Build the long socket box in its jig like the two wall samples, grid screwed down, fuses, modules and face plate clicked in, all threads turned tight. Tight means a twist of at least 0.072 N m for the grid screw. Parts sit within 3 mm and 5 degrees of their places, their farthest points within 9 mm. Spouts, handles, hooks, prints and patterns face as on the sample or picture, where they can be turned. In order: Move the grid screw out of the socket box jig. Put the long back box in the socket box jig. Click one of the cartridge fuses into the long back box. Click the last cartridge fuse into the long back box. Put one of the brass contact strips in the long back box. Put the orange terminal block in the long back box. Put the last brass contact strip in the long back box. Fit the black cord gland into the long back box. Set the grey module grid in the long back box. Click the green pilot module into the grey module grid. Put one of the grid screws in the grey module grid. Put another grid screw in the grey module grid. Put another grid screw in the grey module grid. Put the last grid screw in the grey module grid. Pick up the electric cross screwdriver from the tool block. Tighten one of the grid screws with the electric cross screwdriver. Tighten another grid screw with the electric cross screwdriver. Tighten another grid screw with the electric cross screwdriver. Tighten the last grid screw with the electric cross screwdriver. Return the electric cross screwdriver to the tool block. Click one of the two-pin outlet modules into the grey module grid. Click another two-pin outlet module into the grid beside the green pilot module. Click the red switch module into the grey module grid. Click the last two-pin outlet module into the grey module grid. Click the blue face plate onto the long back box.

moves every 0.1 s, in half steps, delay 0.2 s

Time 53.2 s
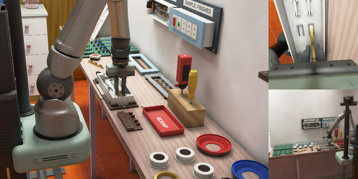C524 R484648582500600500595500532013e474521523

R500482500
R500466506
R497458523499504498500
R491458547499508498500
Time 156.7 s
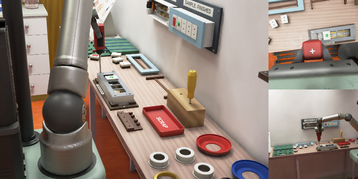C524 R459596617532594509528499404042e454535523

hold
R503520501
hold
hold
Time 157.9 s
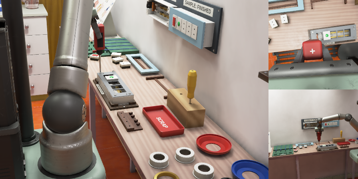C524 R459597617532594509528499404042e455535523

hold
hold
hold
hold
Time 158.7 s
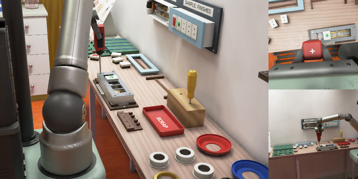C524 R459597617532594509528499404042e455535523

hold
hold
hold
R503518501
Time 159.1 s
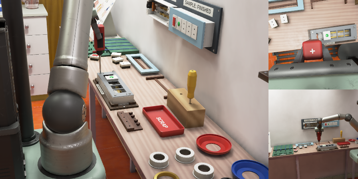C524 R459597617532594509528499404042e455535523

hold
hold
R502504499500492500500
R502490499500482500500
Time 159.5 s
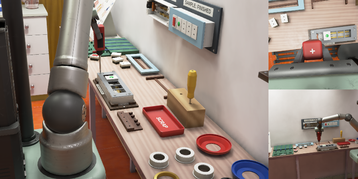C524 R459597617532594509529499404042e455535523

R502476499500486500500
R504468500
R523474508500504500500
R548484517500510500500
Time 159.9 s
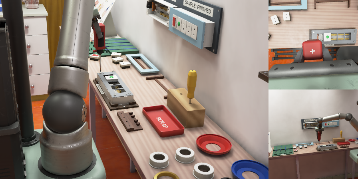C524 R459596617531594511537499407042e456533521

R563492522500514500500
R559498521502514499500
R538506514502508499500
R515514505
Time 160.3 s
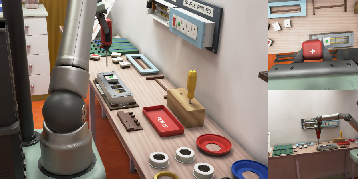C524 R468591620531595509531499405042e458537524

hold
R500502500
hold
hold
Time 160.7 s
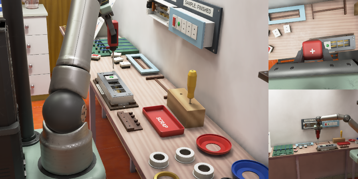C524 R473593622532594509528500404042e460539526

R506498504496500506500
R514498507494500511500
R511506506495500509500
R502510499499500503500
R497512499
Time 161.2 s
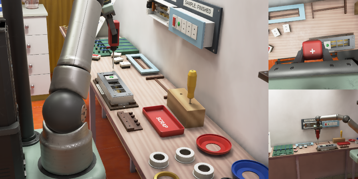C524 R475594623528596506528498404042e461541529

R502512499
R500510500
hold
hold
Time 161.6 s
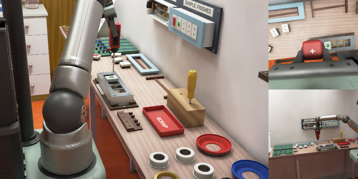C524 R476596623527596506528498404042e462542529

hold
R500498500500488500500
R501488502500480500500
R502482499501486502500
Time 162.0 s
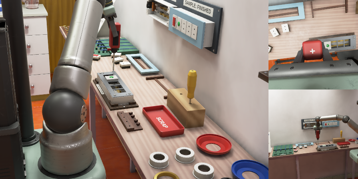C524 R475596623527596506528498404042e462542529

R502482499
R498486501500510500500
R496492502500520500500
R497496499500516500500
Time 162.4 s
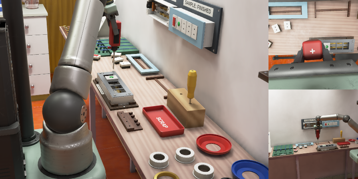C524 R476593623525596509537499407042e463540527

hold
hold
hold
R498502501
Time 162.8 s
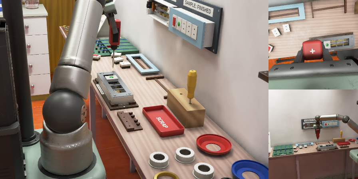C524 R475592623526596506528499404042e462542529

R497508499501500497500
R499512498
R499510498
R500514500
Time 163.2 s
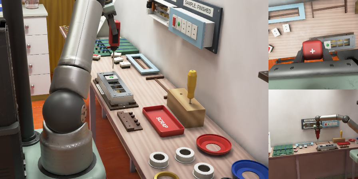C524 R475594623527596506528499404042e462542529

R500514500
R498510501
R498508501
hold
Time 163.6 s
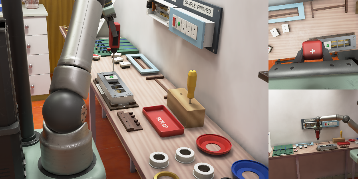C524 R475596623527596506528499404042e462541528

hold
hold
R498512501
R498518501
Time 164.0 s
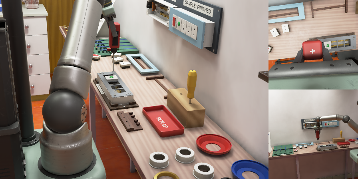C524 R475596623528596507528499404042e461541528

hold
hold
R501518502
hold
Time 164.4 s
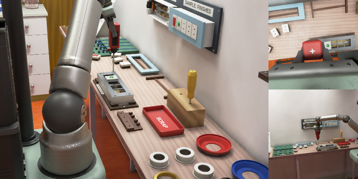C524 R475596622528596507528499404042e461541528

hold
R499518503
hold
hold
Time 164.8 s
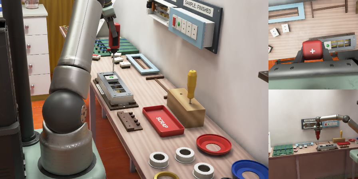C524 R475596622528596507528499404042e461541528

R501518502
hold
R501520502
hold
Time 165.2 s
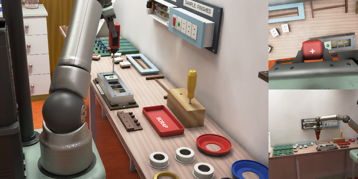C524 R475596622528596507528499404042e461541528

hold
hold
hold
R498520501
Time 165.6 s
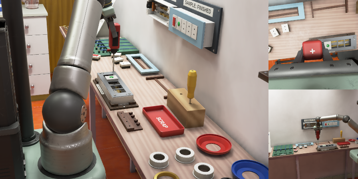C524 R475596622528596507528499404042e461541528

hold
hold
R501518502
hold
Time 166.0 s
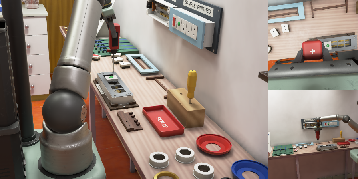C524 R475597622528596507528499404042e461541528

hold
hold
R499518503
hold
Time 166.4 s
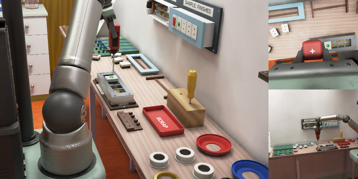C524 R475597622528596507528499404042e461541528

hold
R501518502
hold
hold
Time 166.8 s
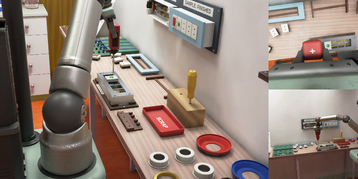C524 R475597622528596507528499404042e461541528

hold
hold
hold
hold
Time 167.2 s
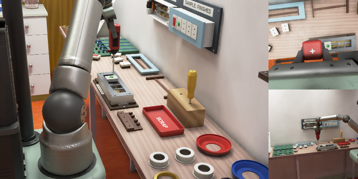C524 R475597622527596507529499404042e462541528

R501504502499490503500
R503490501499480503500
R502476499501486502500
R504468494
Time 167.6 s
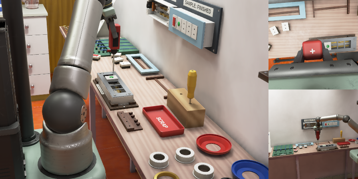C524 R475597623527596508534498406042e462541528

R519478477499500498500
R537490452501502497500
R557490427501504497500
R569490411500504496500
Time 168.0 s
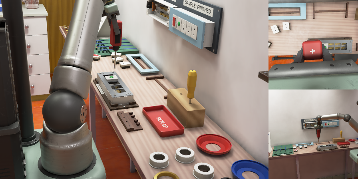C524 R478593619526596509537498407042e463538525

R575492404500504496500
R574490402501504497500
R574490402501504497500
R574490402500504496500
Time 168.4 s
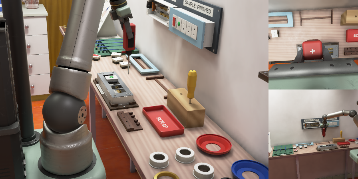C524 R494591599529595510535499406042e467525507

R575490404500504496500
R575490404500504496500
R575490404502504495500
R573490403502504495500
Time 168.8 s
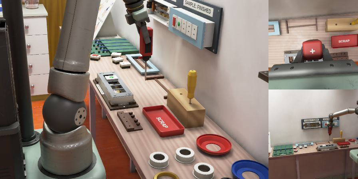C524 R511589578532594510532499405042e466516489

R572492406500504496500
R569492415500504496500
R564494450
R559496485500502500500
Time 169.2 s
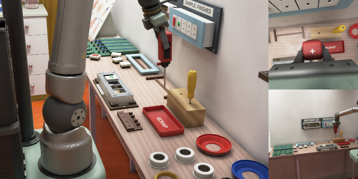C524 R527588556536593510529499404042e463512475

R547504504
R532508509
R514504507
R503502503
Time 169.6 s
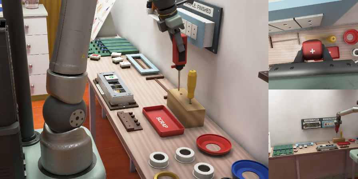C524 R538588553536593510528499404042e465512475

hold
hold
R498502501
R499508503
R506522504499500503500
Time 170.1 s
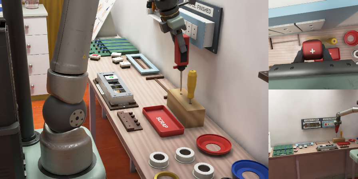C524 R540589553536593510528499404042e467513477

R512534504498500505500
R515542505497500508500
R512544504497500510500
R510544503497500508500
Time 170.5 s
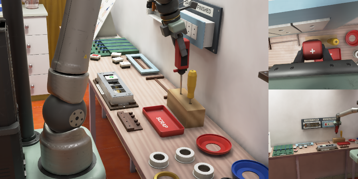C524 R541594554534594509528499404042e469514479

R505538502498500505500
R503528503500500504500
R502516499
R500506500
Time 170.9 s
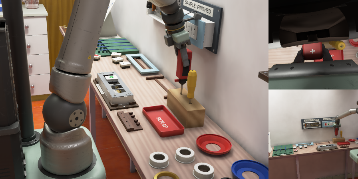C524 R543603555529595507528498404042e475516483

R498500501500500500500
hold
hold
R499502498502500499500
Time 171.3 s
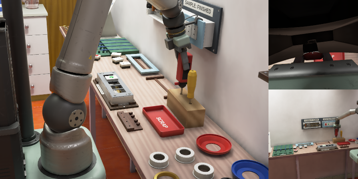C524 R544606555528596507528499404042e476517484

R497504497
R496504495503500497500
R496504495
hold
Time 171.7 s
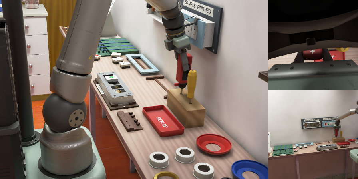C524 R543607555528596507528499404042e475517484

hold
R500502500500500500518
hold
hold
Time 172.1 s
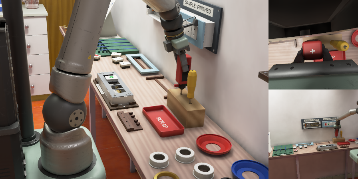C524 R543608554530595508528500404042e475516483

hold
R497500497
R477500492
R453500485
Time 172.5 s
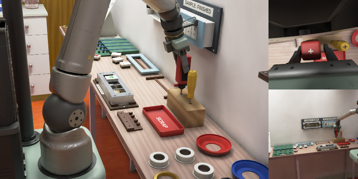C524 R543608554530595509528500404060e475516483

R445498482
R452500483
R473500492
R491500499
